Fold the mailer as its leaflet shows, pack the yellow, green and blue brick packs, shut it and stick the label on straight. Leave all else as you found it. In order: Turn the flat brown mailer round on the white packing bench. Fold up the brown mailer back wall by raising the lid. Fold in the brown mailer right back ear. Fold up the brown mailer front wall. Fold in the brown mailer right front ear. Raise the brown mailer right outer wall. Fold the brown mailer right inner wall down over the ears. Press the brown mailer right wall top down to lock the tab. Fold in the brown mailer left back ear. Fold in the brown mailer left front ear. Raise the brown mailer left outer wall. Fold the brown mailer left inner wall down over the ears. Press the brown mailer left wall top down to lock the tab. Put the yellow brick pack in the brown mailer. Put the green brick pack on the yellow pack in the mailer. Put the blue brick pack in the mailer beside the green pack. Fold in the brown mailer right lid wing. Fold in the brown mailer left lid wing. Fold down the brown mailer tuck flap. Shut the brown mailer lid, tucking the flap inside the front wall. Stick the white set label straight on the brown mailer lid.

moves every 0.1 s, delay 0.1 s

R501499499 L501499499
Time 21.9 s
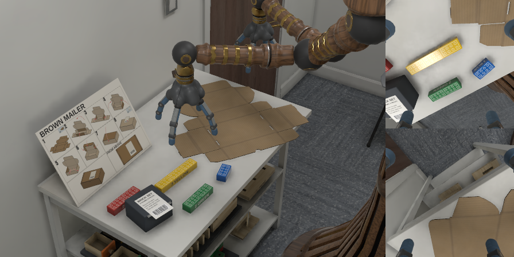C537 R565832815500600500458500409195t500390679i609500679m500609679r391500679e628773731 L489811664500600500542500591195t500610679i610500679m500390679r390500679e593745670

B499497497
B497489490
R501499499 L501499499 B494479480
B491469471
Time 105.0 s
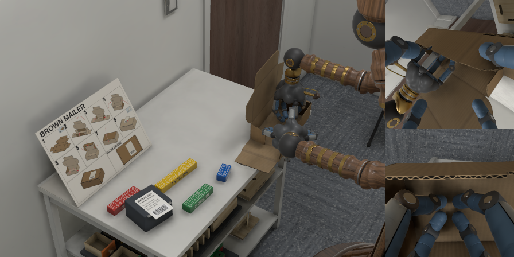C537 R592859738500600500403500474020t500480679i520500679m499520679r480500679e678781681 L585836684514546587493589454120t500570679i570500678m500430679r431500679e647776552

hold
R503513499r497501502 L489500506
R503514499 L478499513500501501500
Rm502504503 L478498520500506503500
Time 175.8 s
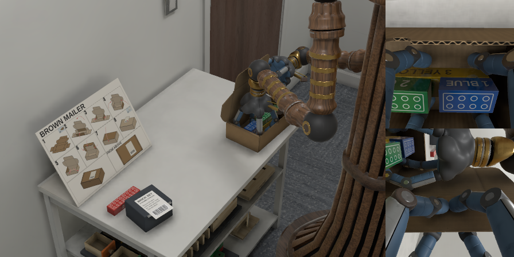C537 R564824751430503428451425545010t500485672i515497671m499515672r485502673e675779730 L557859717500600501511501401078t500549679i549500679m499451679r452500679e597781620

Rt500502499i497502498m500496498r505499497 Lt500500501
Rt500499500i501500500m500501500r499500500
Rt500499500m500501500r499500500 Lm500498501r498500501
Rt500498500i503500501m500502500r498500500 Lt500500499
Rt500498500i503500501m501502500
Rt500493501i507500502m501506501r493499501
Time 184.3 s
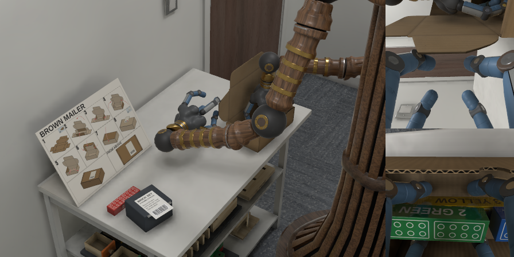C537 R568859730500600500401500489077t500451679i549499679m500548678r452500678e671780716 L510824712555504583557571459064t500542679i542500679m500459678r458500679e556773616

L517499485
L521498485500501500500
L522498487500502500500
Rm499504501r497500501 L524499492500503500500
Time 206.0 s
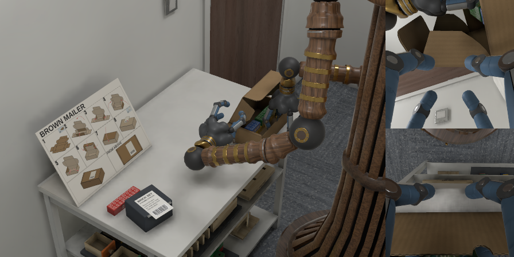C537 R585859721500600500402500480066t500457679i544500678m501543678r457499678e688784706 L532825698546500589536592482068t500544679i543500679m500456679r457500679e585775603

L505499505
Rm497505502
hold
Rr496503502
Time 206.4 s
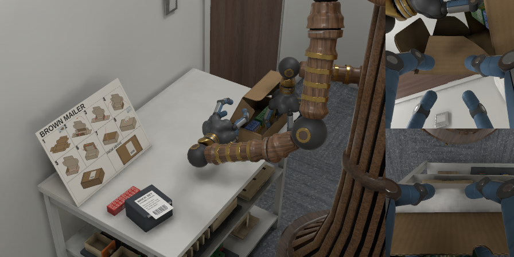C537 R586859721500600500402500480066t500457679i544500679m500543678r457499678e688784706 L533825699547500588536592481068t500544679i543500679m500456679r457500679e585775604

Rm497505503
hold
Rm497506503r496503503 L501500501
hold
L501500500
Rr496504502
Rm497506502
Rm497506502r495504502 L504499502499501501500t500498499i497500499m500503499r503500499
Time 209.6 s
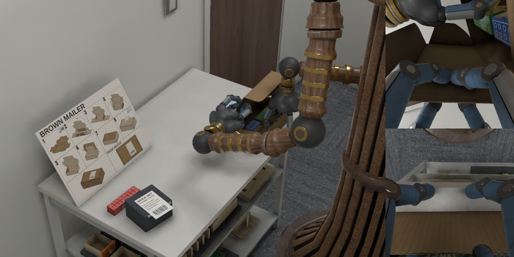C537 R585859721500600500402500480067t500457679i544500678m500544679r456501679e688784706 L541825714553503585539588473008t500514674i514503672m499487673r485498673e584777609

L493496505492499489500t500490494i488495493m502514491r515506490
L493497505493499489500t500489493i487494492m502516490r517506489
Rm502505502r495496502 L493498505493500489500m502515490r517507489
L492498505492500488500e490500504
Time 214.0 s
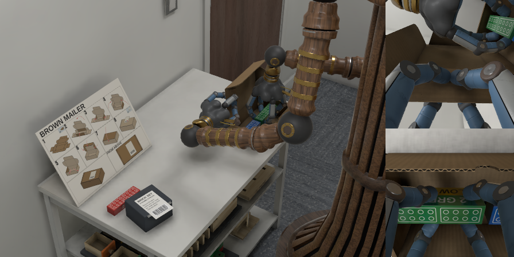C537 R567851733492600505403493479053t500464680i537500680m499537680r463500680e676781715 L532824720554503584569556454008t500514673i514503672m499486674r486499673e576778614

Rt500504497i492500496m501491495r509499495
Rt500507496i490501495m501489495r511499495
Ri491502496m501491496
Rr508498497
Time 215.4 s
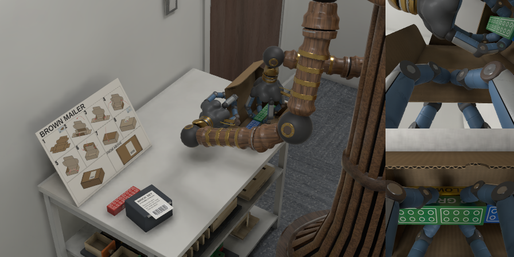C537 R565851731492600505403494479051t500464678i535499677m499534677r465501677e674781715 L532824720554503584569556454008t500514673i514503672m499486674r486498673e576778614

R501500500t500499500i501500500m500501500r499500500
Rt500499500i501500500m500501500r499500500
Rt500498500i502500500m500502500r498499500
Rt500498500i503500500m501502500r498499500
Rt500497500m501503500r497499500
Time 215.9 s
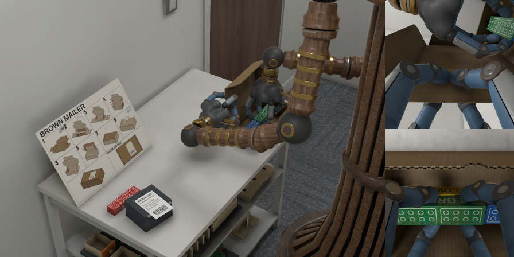C537 R565851731492600505403493479055t500462678i537499678m498537678r462501678e674781715 L532824720554503584569556454008t500514673i514503672m499486674r486499673e576778614

hold
Ri501501500m500502500r499500500
Rt500499500i502501500m501503500r498500500 Lt499487491i480481484m505519488
Rt500498501i502501501m501503501r498500501
Ri502501501
hold
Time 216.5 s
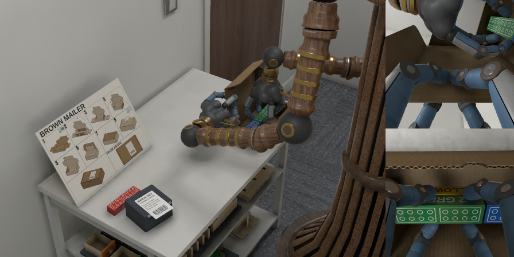C537 R565851731492600505403493479064t500458679i541500678m500541678r458500679e674781715 L532824720554503584569556454008t500514673i514502672m499486674r486498673e576778614

R501497499i501500500m500501500r499500500
R503486498502500503500i501500500 Lt499487492
R505473497504499507500 Lt499487492
R511463493506499510500 Lt499487492
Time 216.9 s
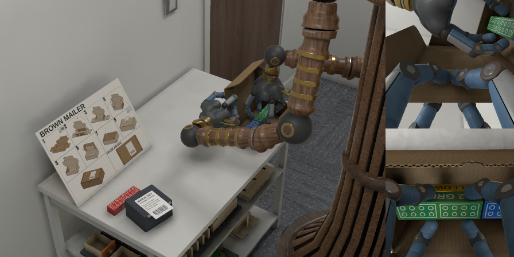C537 R566845731487599508403489478065t500458679i542500679m500542679r457500679e678782713 L532824720554503584569556454008t500514674i514502672m499486674r486498673e576778614

R515457490508500512500 Lt499487491
R512453488509500513500 Lt499487491
R508451489509500513500 Lt499487491m506519488
R504450490509500513500 Lt499487491
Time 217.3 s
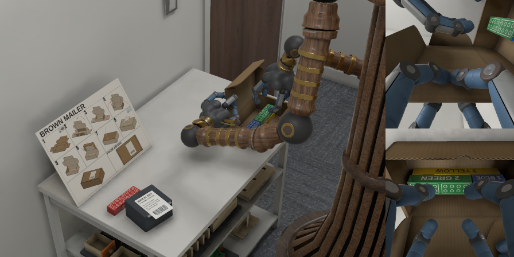C537 R570825727469593519407474475065t500458679i542500679m500542679r457500679e692785703 L532824720554503584569556454008t500514673i514502672m499486674r486498673e576778614

R502449491510500513500 Lt499487491
R499449494510500514500 Lt499487491
R494450497509500514500 Lt499487491
R484453503509500514500 Lt499487491
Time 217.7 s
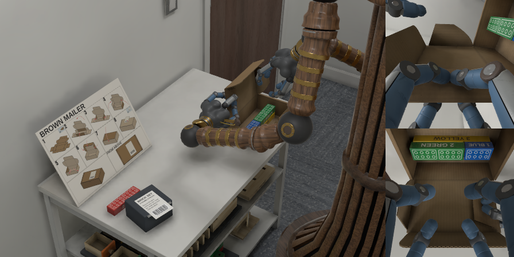C537 R567800725449580532415457470065t500458679i543500679m500542679r457500679e699785698 L532824720554503584569556454008t500514673i514502672m499486674r486498673e576778614

R475458509509500513500 Lt499487492
R470464513508500512500 Lt499487492
R468470515507500510500 Lt499487491
R468482518504500506500 Lt499487491
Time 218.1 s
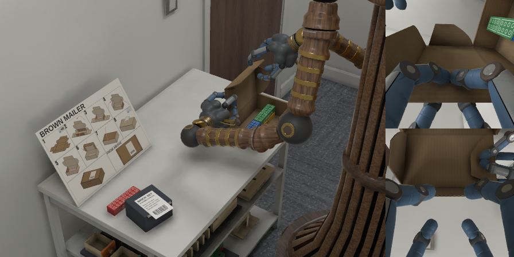C537 R555786730438568539421449466065t500458679i543500679m500542679r457500679e692785703 L532824720554503584569556454008t500514674i514502672m499486674r486498673e576778614

R471494519502500503500 Lt498487491
R483499512 Lt498487491
R495499503 Lt498487491
Lt498487491
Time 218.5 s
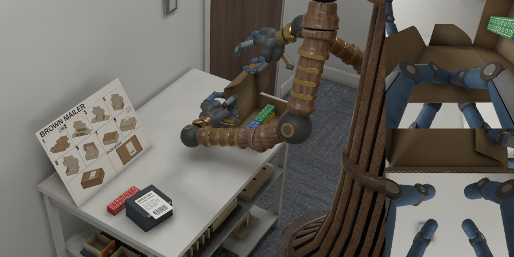C537 R546785735437566540422447465065t500458679i543500679m500542679r457500679e685784707 L532824720554503584569556454008t500514673i514502672m499486674r486498673e576778614

Lt498487492m507519488
R502500500 Lt498487492
Lt498487491
Lt498487491
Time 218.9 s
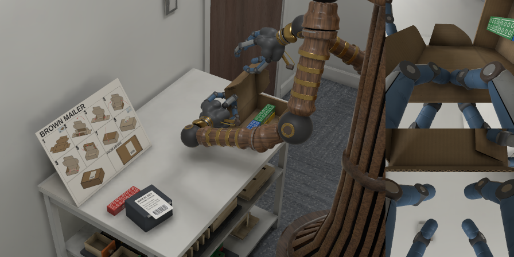C537 R546785735437566540423447465065t500458679i543500679m500542679r457500679e685784707 L532824720554503584569556454008t500514674i514502672m499486674r486498673e576778614

R502500500 Lt498487491
R502500500 Lt498487491
Lt498487491
Lt498487491
Lt498487491
R500503500 Lt498487491
R500510501 Lt498487491
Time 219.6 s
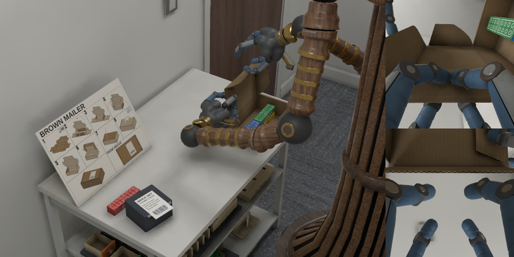C537 R547785735437566540423447465065t500458679i543500679m500542679r457500679e685784707 L532824720554503584569556454008t500514674i514502672m499486674r486498673e576778614

R501515501 Lt498487491
R504517498 Lt498487491
R505517497499500500500 Lt498487491
R504517498498500498500 Lt498487491m508519488
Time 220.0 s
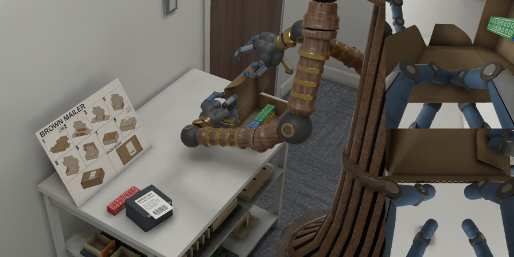C537 R547792735437566540423447465065t500458679i542500678m500542679r457500679e689784705 L532824720554503584569556454008t500514674i514502672m499486674r486498673e576778614

R502517500497500494500 Lt498488491
R499515502494500491500i500499501 Lt498488491
R496513503492500488500 Lt498487491
R495510503491500486500 Lt498487492
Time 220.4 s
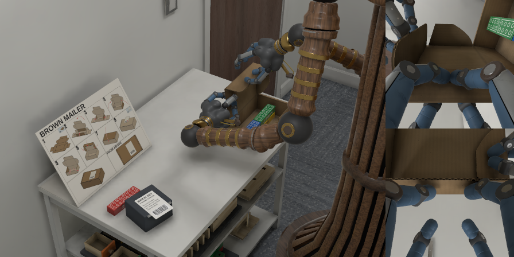C537 R547799735444575535417453469064t500459678i542500679m500542679r457500679e682783709 L532824720554503584569556454008t500514673i514502672m499486674r486499673e576778614

R496507503492500489500 Lt498487492
Ri501500500 Lt498487491i479481483
Rt500498501 Lt498487491
R502500499500500500500t500497501 Lt498487491
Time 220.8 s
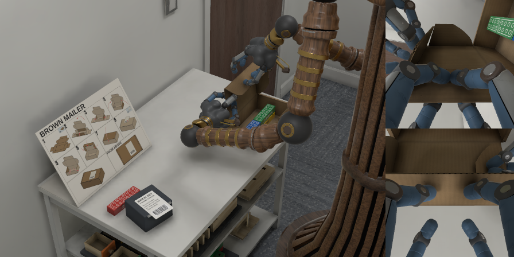C537 R546802736454584529412462472063t500459678i542500679m500542679r457500679e675781714 L532824720554503584569556454008t500514673i514502672m499486674r486499673e576778614

Lt498487491
Lt498487491
R500500500500500500500t500496501 L502503498500499501500t499494496i488491492m504510494r512509492
R500500500499500499500 L503503496500497502500t500499500i499500500m500501500r501500500
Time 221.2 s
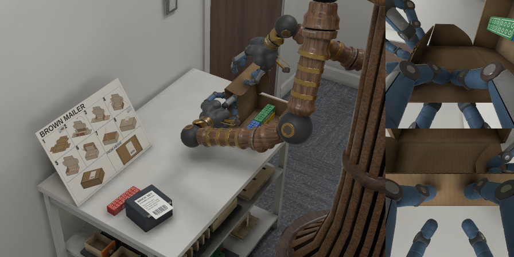C537 R546802736455584529412462472064t500459678i542500679m500542679r457500679e674781714 L532824720554503584569556454008t500514673i514502672m499486674r486498673e577778614

L503503495500496503500t500501500i501500500m500499500r499500500
R501500500499499499500 L504503494501496503500t500502500i502501500m500499500r498501500
R501501500499499499500 L504502494501496504500t500503500i503500500m500500499r498502500
R500501501499500499500t500498501 L503502494501496504500t500503500i504500501m500500499r498502500
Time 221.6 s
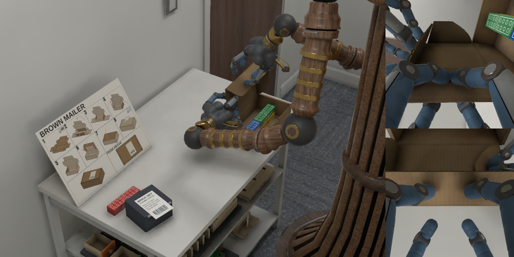C537 R546802736457586527411464472066t500457679i542500679m500542679r457500679e673781715 L533825718549504587569560459015t500516674i516502672m498481676r483496674e581777611

L502501492501497503500t500513502i513499503m501489500r488503502
R500500500500500499500 L501500491t500524504i521499505m502479501r477504503
R500500500499499499500 L500499490t500528504i524498505m503474501r472505503
R500500500499499499500 L500499491t500515502i522498503m502482502r481502502
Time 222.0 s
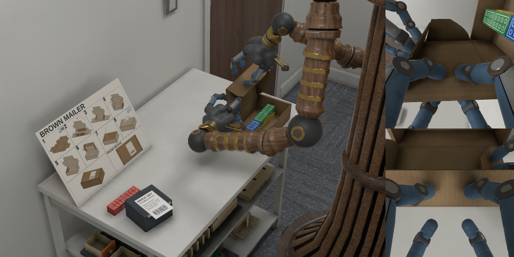C537 R546802736459587526410466473066t500457679i542500679m500542679r457500679e671780716 L533826715545505589568562462048t500535677i531502676m499467677r467499677e583777608

R501501500499500499500t500499501 L499498490t500503501i519497503m500494502r494500502
R501502500499500499500 L497498489i515497502r502499501
R501502500499500499500 L494499487500500499500i510497501e495497496
R500502499499500499500 L491499485i505498501m500502500e492497496
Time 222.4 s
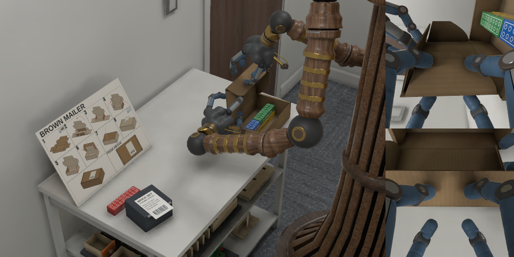C537 R545802736461589525409468473065t500458679i542500679m500542679r457500679e669779717 L531826711545505589568562462067t500543679i551500679m500456679r456500679e583776606

R500501499499500499500 L487500481499500499500i496500500
R500501500499500499500 L483500476i490501500
R500501500499500500500 L479500477500501503500t500495500i494501499m500505500r506500500
R501501500498500500500 L475500486500502509500t500489500i492501499m500510500r511500500
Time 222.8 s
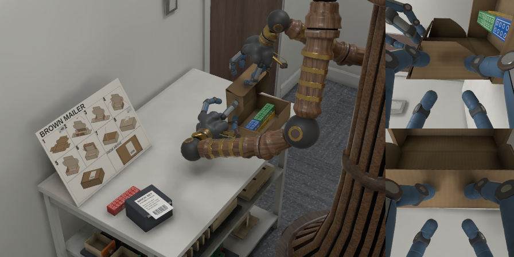C537 R545803736464590524408470474065t500457679i542500679m500542679r457500679e667779718 L524826702546505589569561461065t500542679i548499679m500457679r457500679e578775605

R501501500498500499500 L475501499500503515500t500488500i489501500m500512500r512500500
R500501500499500499500t500499500 L478502510500504518500t500488500i488500500m500512500r513500500e473496504
R500501500499499499500 L480502517500505518500t500495500i488500500m500507500r506500500
R501501499499499499500 L480502519500504519500t500495500i487500500m500505500r506500500
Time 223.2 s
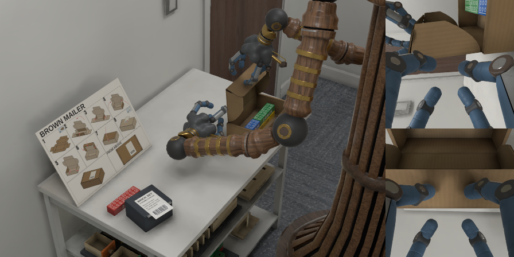C537 R545803736466591522408472474066t500457679i542500679m500542679r457500679e666778719 L514827702549515586551575458038t500528679i537500679m500470679r471500679e566773607

R501500500499500499500 L482503519499504519500t500497499i496500498m500505498r505500498
R501500500499500499500 L485503520499504519500t500488495i487500493m500516492r517500492
R500500500499500499500t500499500 L489504522500505518500t500499500i496500500m500502500r501500500
R501501499499500499500t500499500 L495506524500506518500t500495498i490500497m500507497r508500497
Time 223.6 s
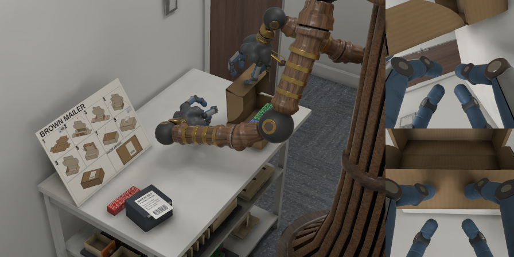C537 R545803736468593520407474474066t500457679i542500679m500542679r457500679e664777720 L506829710549529582526585454019t500520676i524500675m500481675r482500675e558772610

R501501499499500499500t500501500 L502509527500507518500t500505503i506500503m500494504r492500504
R501501500499500499500 L510511530499508517500t500502501i502500501m500497501r497500501
R500501500499500499500 L516513532499510516500t500504502i503500503m500494503r493500503
R500501499499500499500 L519513533499510516500
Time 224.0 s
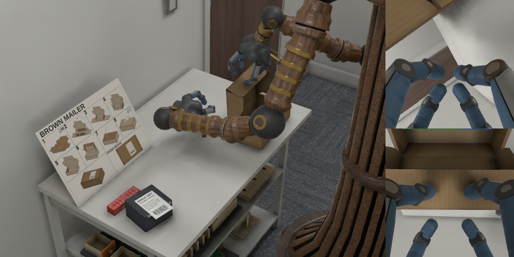C537 R545803736471594519406476475065t500458679i542500679m500542679r457500679e662776721 L507834723550542575498588452026t500523678i525500678m500478677r478500678e553772615

R500501499499500499500 L520513533499510516500m500498501
L520513533499510516500t500501500
R501501499499500499500 L520514533499510516500
R501501499 L520514533499510516500
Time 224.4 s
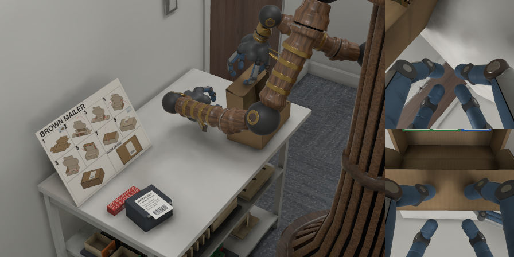C537 R545804736473595517406477475065t500458679i542500679m500542679r457500679e661776722 L515841737550555566470583454030t500524679i525500679m500475679r475500679e550772621

R500501500499500499500 L521513533499510515500
R500501499499499499500 L523514533499510515500
R503502497498499498500 L526514527499508512500
R508504494497500497500t500499500 L530512517499504507500e504504507
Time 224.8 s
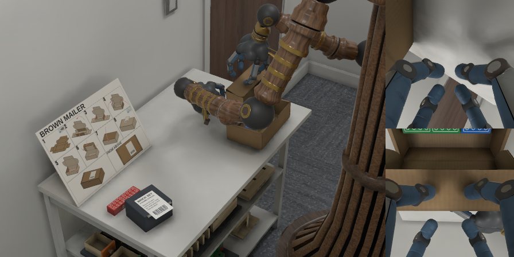C537 R545804736475596515405480475065t500458679i542500679m500542679r457500679e659775723 L524848751547567557445573459030t500525679i525500679m500475679r475500679e547773628

R512506492498500496500 L528507506500501503500
R514508491498500497500 L521502496
R514508491i502499501 L512500493
R514509492 L505500496
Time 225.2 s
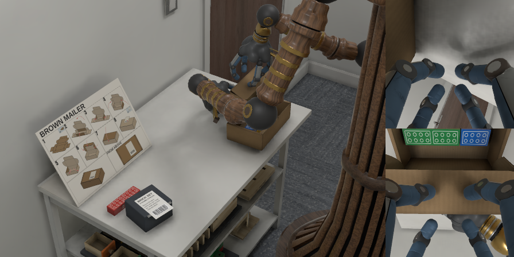C537 R550806733480597512404484476065t500458679i541500678m500542679r457500679e661776721 L534851753545569556441570460030t500525679i525500679m500475679r475500679e551774626

R514511492500500499500 L502499500
R513514492499500498500i503499502
R513517492499501497500
R514519492499501497500t500501500i502500501m500499500r501500500 Li501500500
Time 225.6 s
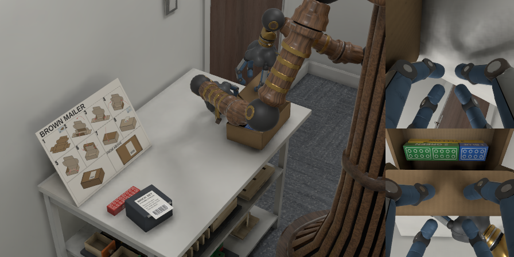C537 R555810729483598510404485476066t500457679i542499678m500542679r457500679e665778719 L534851753545569556441571460030t500525679i523500679m500475679r475500679e551774626

R514519492501500500500t500504498i496502499m500495498r505500498
R515519492504500505500t500508497i490502497m500490497r510500497 Li503499501
R515520491506500509500i489502497m500491497r510500497
R515520491508500512500t500504500i494502499m500497500r503500500 Li504499501
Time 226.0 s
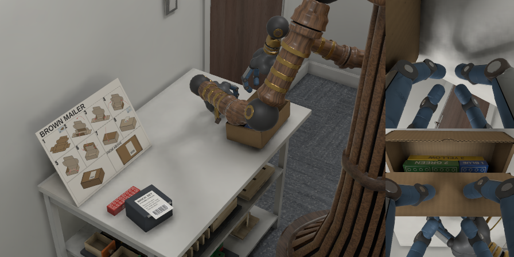C537 R562817725481598511404484476056t500460677i540498677m500536676r464500677e676782713 L534851753546569556441571460030t500525679i523501678m500475679r475500679e551774626

R515520492509501513500t500501500
R514520492510501513500 Li505498501
R513520493509501513500i498503500m500502500r498499500
R512520494508500512500t500498501i500503501m500503501r497499501 Li506498502
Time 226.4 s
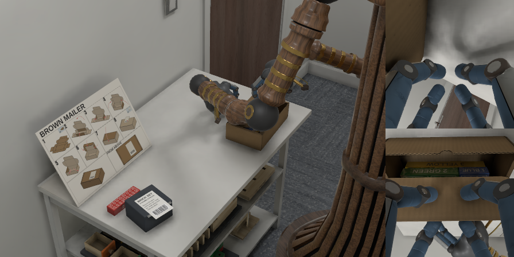C537 R567825722465591521408471473053t500462677i538496676m500535677r465501677e695785701 L534851753546569556441571460030t500525679i523500678m500475679r475500679e551774626

R509516495507500509500i501504501m500504501r496499501
Rt500497501i502503501m500504501r496499501
R501502500502501503500
Rt500498501i504503502m501504501r497500501
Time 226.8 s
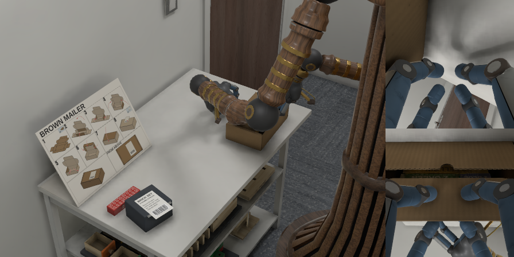C537 R570829720457586527411464471059t500460678i539497677m499539678r461500678e704785696 L534851753545569556441571460030t500525679i525500679m500475679r475500679e551774626

Rr497500501
R500499500i503504502 Li503500500
Ri502504502r498499501 Li502500500
R501503499501500502500i501505501
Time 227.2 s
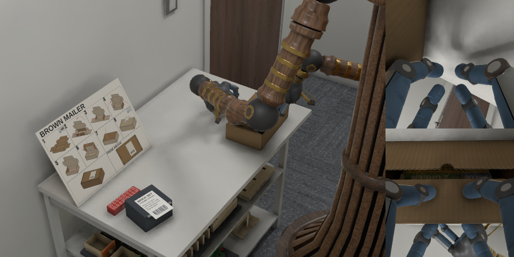C537 R570830721456586527411464472064t500458679i543498679m500542679r458501679e704785696 L534851753546569556441571460030t500525679i526500679m500475679r475500679e551774626

R501510499502499504500r500499500
R503514498503499505500
R504515498i499505500 Li502500501
R507513496500500500500i498505500r502499500
